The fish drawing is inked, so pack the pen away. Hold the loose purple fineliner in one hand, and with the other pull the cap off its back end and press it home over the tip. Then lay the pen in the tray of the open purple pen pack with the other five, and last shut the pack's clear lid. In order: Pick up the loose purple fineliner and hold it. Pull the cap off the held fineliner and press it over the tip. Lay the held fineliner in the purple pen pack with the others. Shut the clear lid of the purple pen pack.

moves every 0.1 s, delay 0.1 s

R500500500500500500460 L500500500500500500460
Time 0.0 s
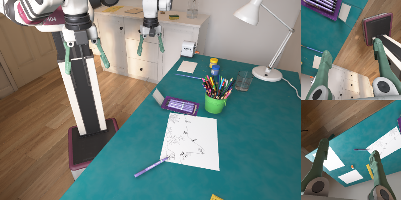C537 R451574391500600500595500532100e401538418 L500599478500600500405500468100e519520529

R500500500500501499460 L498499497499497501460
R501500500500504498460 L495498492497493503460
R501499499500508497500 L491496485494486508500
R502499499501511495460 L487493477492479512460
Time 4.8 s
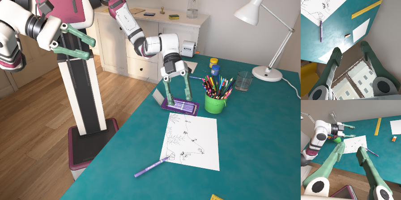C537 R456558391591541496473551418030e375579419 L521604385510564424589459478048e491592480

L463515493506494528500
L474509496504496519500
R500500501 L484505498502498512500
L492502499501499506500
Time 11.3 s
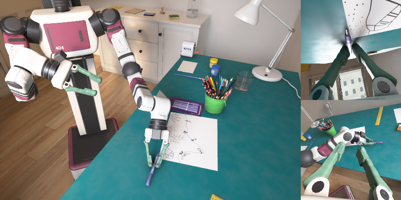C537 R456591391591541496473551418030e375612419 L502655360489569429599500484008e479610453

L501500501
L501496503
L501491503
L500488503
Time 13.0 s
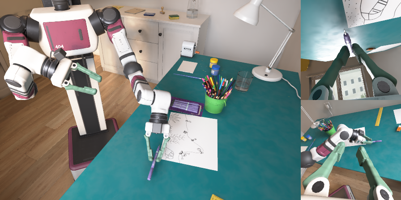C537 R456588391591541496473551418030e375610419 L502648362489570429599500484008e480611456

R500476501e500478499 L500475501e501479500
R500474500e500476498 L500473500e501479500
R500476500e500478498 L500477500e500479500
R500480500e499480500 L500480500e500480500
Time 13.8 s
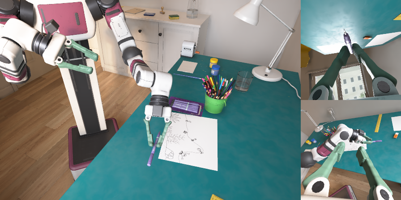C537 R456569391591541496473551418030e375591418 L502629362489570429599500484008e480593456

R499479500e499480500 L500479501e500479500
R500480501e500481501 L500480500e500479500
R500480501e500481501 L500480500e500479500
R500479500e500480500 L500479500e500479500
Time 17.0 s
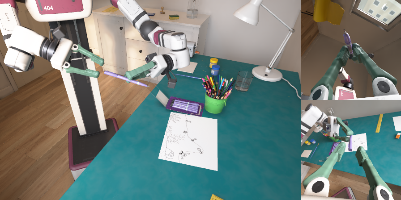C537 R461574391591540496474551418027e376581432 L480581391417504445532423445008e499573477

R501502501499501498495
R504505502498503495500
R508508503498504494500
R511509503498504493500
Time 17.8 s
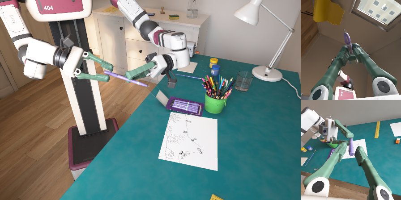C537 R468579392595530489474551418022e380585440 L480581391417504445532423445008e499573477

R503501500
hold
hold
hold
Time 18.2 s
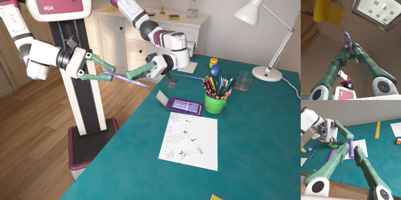C537 R470579392595530489474551418011e381584440 L480581391417504445532423445008e499573477

R500500500
L500500500500500500512
hold
hold
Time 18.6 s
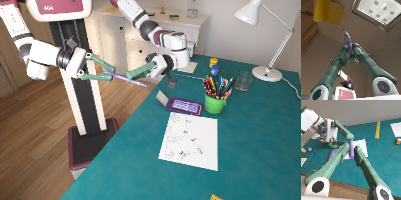C537 R470579392595530489474551418010e381584440 L480582391417504445532423445008e499573477

hold
hold
hold
L500500500
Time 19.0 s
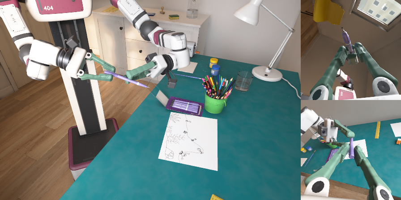C537 R470579392595530489474551418010e381584440 L480581391417504445532423445020e499573477

L500501500501498498500
L501501499502495495500
L502502499503491491500
L502503499504487488500
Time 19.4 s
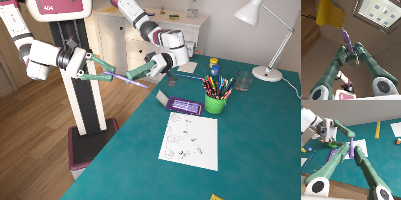C537 R470579391595530489474551418010e381584440 L481582390420510441531422445020e499574479

L502503498504485486500
L502502497504483484500
L502502497505483484500
L503502497505483484500
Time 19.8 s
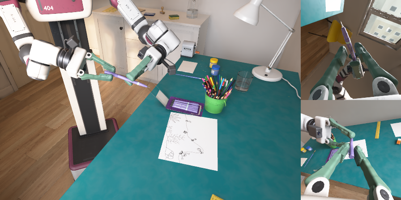C537 R470579392595530489474550418010e381584440 L482583390440531426526420446020e496581488

L504502497504483484500
L504502498504484486500
L503502498504488489500
L502502499503492492480
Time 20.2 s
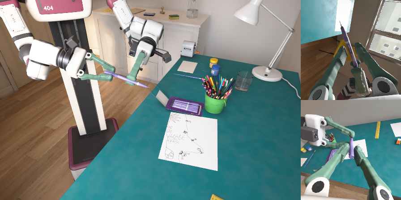C537 R470579392595530489474551418010e381584440 L483584389468546417521418447020e485588487

hold
hold
hold
hold
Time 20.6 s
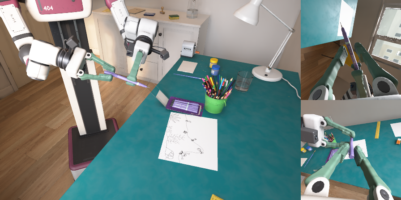C537 R470579392595530489474551418010e381584440 L484584389474549417520418446019e480590484

hold
hold
hold
hold
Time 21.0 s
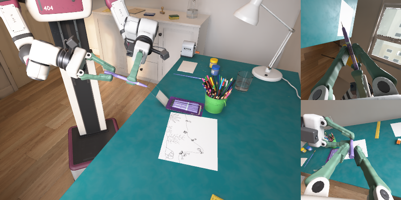C537 R470579392595530489474551418010e381584440 L484584389474549417520418446008e480590484

hold
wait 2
R498499500
R497499500
R494498501
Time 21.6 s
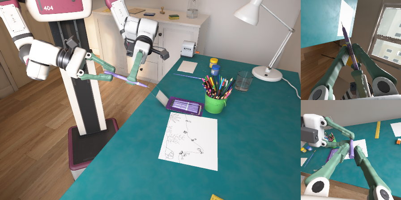C537 R470579392595530489474551418010e381584440 L484584389474549417520418446008e480590484

R491497501
R489496501
R489496501 L500500500500500499500
R492498501 L500500500498503494500
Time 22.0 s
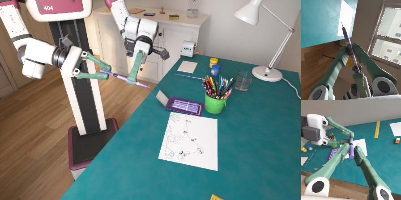C537 R466578392595530488474551418010e379585440 L484584389474549417520418446008e480590484

R496500500 L500499500496508487500
R499500500 L500499500492515476500
L500500500489520465500
L500501500487524458500
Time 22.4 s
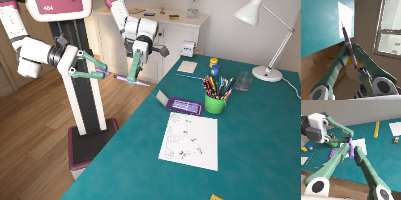C537 R464577392595530489474551418010e378586441 L484584389474549417495413451008e480590484

L499500500486527455500
L500499500485528453500
L500499500485528453500
L500500501485527453500
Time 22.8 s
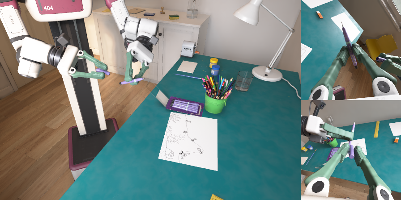C537 R464577392595530489474551418010e378586441 L483584389474549417434428478008e480590484

L500500500485527453500
L500500500485528452500
L500500500485528452500
L500500500485528453500
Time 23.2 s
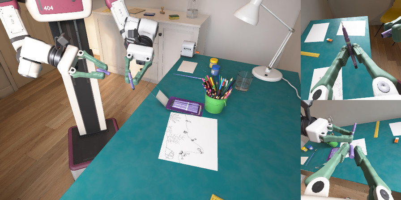C537 R464577392595530489474551418010e378586441 L484584389474549417405500530008e480590484

L500500500486527453500
L500499500486525456500
L499499500488523461500
L499500501491517471500
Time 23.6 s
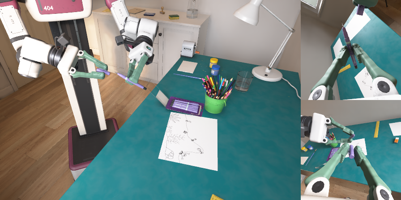C537 R464577392595530489474551418010e378586441 L484584388475549417447565554008e479590484

L500500500494511482500
L500500500497505492500
hold
hold
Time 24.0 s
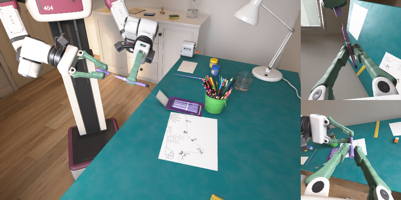C537 R464577392595530489474551418010e378586441 L484584389474549417480582554008e480590484

R500500500 L500500500500500500500
R502500500
R504501499501499499500
R506502499
R507502498500499500500
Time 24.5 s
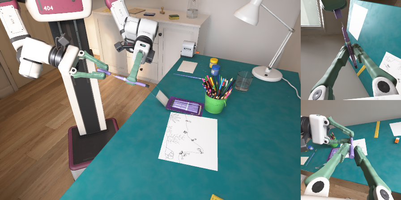C537 R465578392595530489475551418010e378585440 L484584389474549417480582554008e479590484

R508502499500499500500
R509503499
R511504499
R511503499
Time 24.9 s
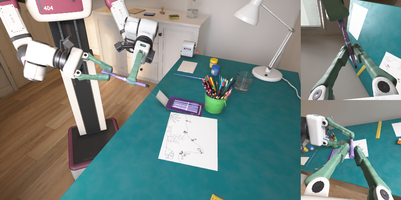C537 R468579391595530491476552418010e380584439 L484584389474549417480582554008e479590484

R511503499
R510503499
R509503500
R508502500
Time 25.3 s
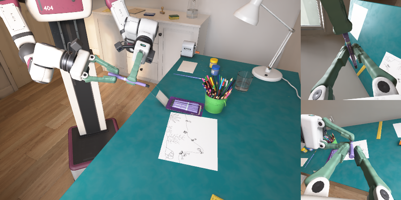C537 R473580391595530491476552418010e383582439 L484585389475549416480582554008e480590484

R509502500
R509501499
R508501500
R508501500
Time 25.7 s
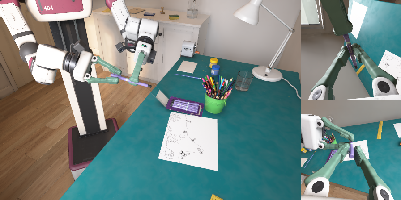C537 R475581391595530491476552418010e384581438 L485585389476549416480582554008e480590484

hold
hold
R504500501
R502499501
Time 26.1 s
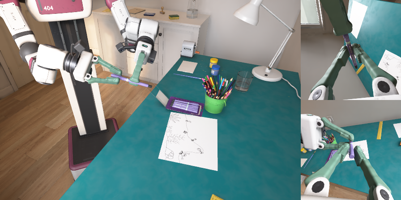C537 R475581390595530491476551418010e384581438 L486585389476550416480582554008e480590484

R499498501
R497498501
R496498501
R496498501
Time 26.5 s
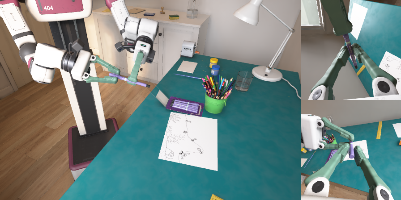C537 R473581391595530490475551418010e383582439 L484584389475549417480582554008e480590484

R497498501
hold
hold
R498499501500499500511 L501501500
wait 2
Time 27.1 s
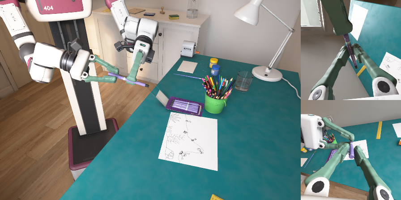C537 R473580391595530491476551418010e383582439 L483584389474549417480582554008e479590484

hold
hold
hold
R500500500500500500528
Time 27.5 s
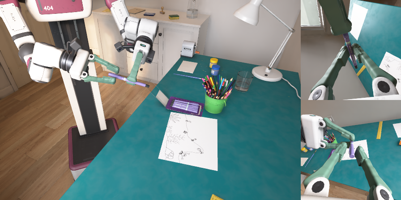C537 R472580391595530491476551418022e383582439 L484584389474549417480582554008e479590484

R497499500
R493498500
R486496501
R480494502 L500499500
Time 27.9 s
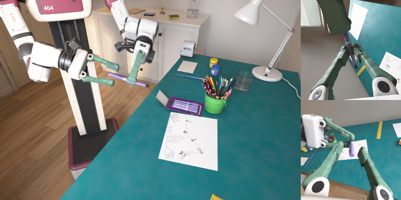C537 R471580391595530491476551418042e382583439 L484584389474549417480582554008e479590484

R476493502 L500494500
R472493501 L500487501
R471493499 L501481503502499501500
R472495498 L503477504504497503500
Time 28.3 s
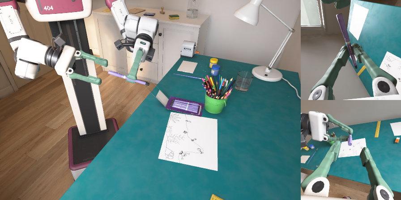C537 R460577392595530491476551418050e375586439 L484582389474549417480582554008e481589483

R475496497 L508478509507493507500
R478497497 L514484515511489511500
R485498498 L520496521515484516500
R491499499 L524507527519479519500
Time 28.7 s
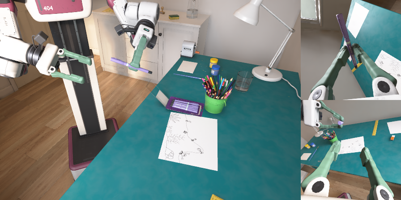C537 R450575390595530491476551418050e366588437 L486574392477554419469575558008e489584482

R496499500 L528516531521475521500
L529521532521472522500
L529522532521470521500
L529523533521468520500
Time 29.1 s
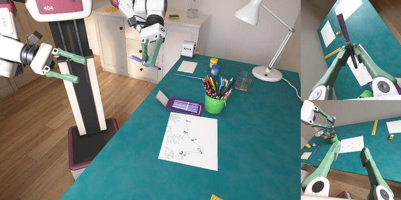C537 R446574390595530491476551418050e364588437 L499579406485572432426538556008e500579491

L529523533520467518500
L529522533519466516500
L528521533519465515500
L528521532518463514500
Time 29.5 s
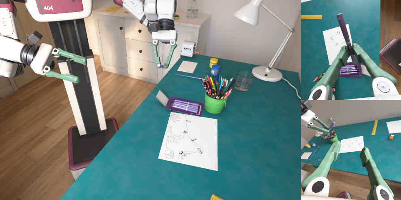C537 R446574390595530491476551418050e364588437 L512589420493587451401501517008e508573500

L528521532517462511500
L528521533516462509500
R500500500 L528521533516462508500
L527521532515462507500
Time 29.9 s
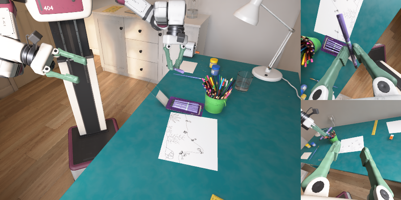C537 R446574390595530491476551418050e364588437 L524598435498596472410486459008e511570506

L526523530514463504500
L523527527513466502500
L518534521510473501500
L514540516507480501500
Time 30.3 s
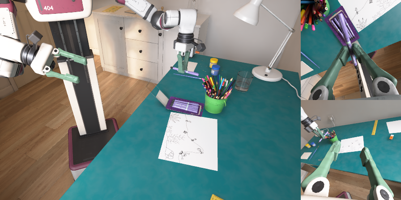C537 R446574390595530491476551418050e364588437 L535609448499600492447493415008e511570507

L508547510505488500500
L504551504502494499500
L501547500
L499538499500500499500
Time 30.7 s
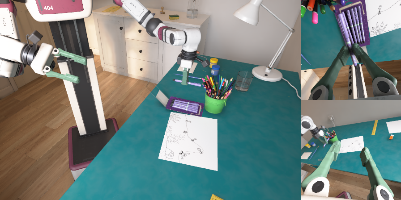C537 R447574390595530491476551418050e364588437 L540629454498600500467500406008e504578503

L499527499
L499517499
L499508499
hold
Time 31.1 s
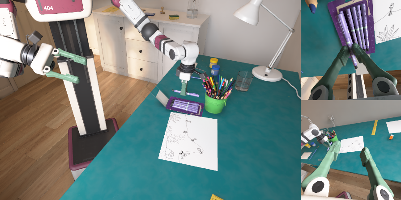C537 R446575390595530491476551418050e364588437 L540642454499600501467501405008e499582499

hold
hold
L501504499
L501509497
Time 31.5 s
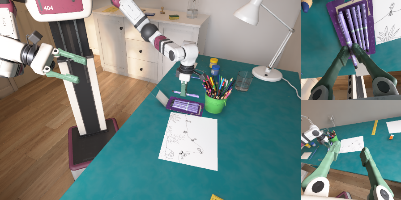C537 R446574390595530491476551418050e364588437 L540643454499600501467500406008e499582499

L502515496
L502519496500499500500
L502518496
L501514498
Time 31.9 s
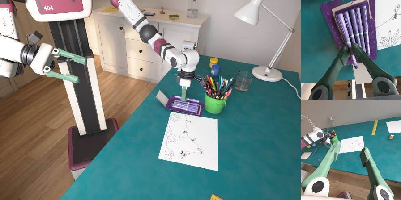C537 R446574390595530491476551418050e364588437 L541650452498600501468500405008e498582494

L500509500
L499505500499500500510
L500502500
hold
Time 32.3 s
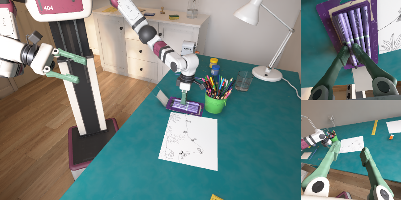C537 R446574390595530491476551418050e364588437 L541654452499600500468499405008e497582491

hold
hold
hold
hold
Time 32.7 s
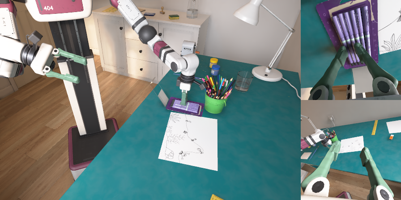C537 R446575390595530491476551418050e364588437 L541654452499600500468499405018e497582491

hold
L500495500
L499489500
L497480500501501498500
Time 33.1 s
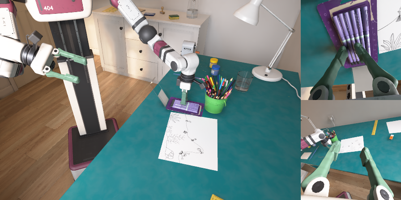C537 R446575390595530491476551418050e364588437 L541652452499600500468499405018e497582491

L496474501501502496482
L492471502499503493500
L487469502498504490500
L483467502497503486500
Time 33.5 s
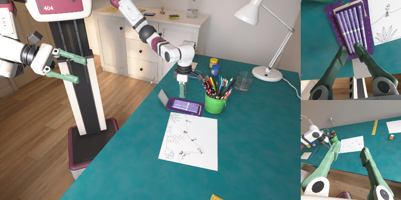C537 R447575390595530491476551418050e364588437 L539642452505600500465502406018e497584500

L480466502496501484500
L476464503493499484500
L471464505492497485500
L467471508493496488500
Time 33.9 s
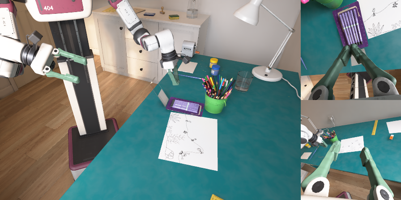C537 R447575390595530491476551418050e364588437 L528625453531595491464503407000e488591510

L467480509495497493500
L473488508498498497500
L482495506
L491499502500500500500
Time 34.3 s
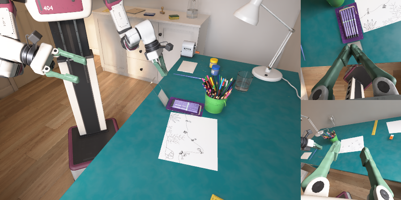C537 R446574390595530491476551418050e364588437 L515617457540590486468500405000e472598512

hold
hold
hold
L491502503499501502500
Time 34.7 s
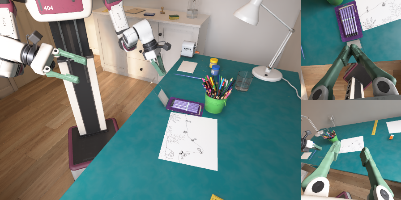C537 R447574390595530491476551418050e364588437 L514617457540590486468499405000e469599511

L480504507498502504500
L467507512497503506500
L458511515495504507500
L461518514495503506500
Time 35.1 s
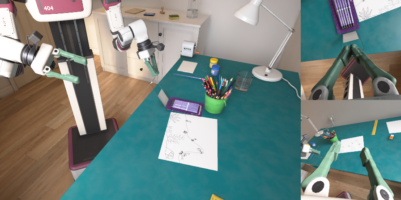C537 R447575390595530491476551418050e364588437 L506619460535592482466495406000e460600514

L472525510497501505500
L489529504
L504528499
L517515494500500499500
